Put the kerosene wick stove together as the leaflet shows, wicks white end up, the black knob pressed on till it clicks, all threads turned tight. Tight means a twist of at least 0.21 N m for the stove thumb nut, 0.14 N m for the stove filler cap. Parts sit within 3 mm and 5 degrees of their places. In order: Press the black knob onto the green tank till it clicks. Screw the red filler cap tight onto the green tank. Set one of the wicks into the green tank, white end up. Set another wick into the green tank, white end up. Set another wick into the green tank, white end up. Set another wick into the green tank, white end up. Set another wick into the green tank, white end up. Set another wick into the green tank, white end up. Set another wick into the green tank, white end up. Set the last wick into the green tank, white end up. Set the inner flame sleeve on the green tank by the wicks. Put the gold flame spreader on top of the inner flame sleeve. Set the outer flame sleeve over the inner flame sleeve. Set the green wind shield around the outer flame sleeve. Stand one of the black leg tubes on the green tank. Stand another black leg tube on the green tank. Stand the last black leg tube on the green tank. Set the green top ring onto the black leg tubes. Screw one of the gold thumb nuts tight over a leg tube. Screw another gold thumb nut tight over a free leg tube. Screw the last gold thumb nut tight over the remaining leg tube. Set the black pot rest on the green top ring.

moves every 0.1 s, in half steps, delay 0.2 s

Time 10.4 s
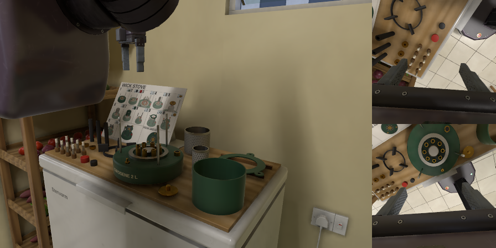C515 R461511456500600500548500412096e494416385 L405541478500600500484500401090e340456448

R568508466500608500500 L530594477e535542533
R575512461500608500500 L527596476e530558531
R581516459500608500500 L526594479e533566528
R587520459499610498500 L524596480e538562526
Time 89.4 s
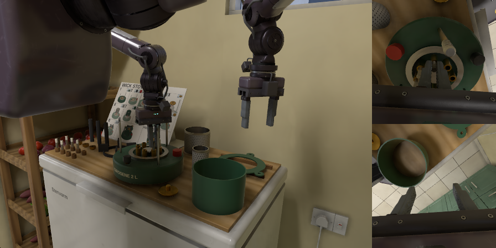C515 R551544416500600500593500535069e557454345 L476574453499600501410499457008e411470462

hold
hold
hold
L499492498
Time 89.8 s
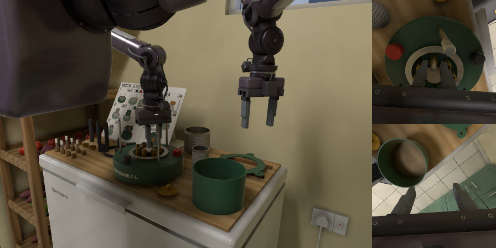C515 R551545416500600500593500536069e557454345 L476574453499600501410499456022e411470462

L497474499
L496460500
L490458506500498500500
L480466514500494500500
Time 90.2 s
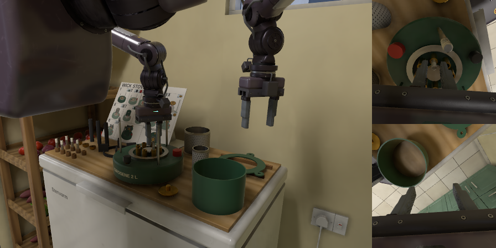C515 R551545416500600500593500536069e557454344 L476570453499600501410500456022e411469462

L461474533500490500500e462480508
L439482552498484501500e442482512
L426488564499480498500
L419494562500480500500
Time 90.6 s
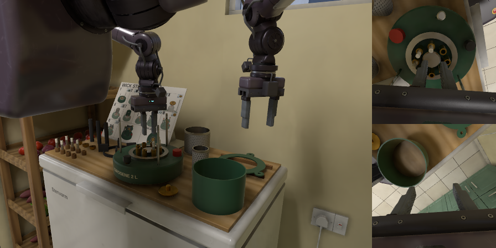C515 R551545416500600500593500536069e557454345 L471564457499600501412499453022e405464463

L417498561500480500500
L415500557500480500500
L412502554500480500500e433500499
L411504553500478500500e433496494
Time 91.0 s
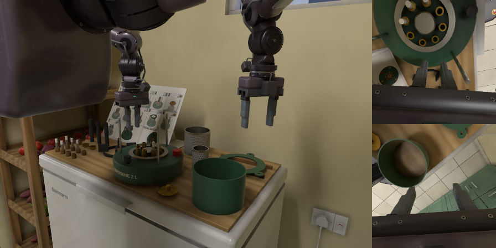C515 R551544416500600500593500536069e557454344 L452563473499600500421500438022e387463465

L410506549500478500500
L406508546500480500500
L405510542500480500500
L406512540500478500500
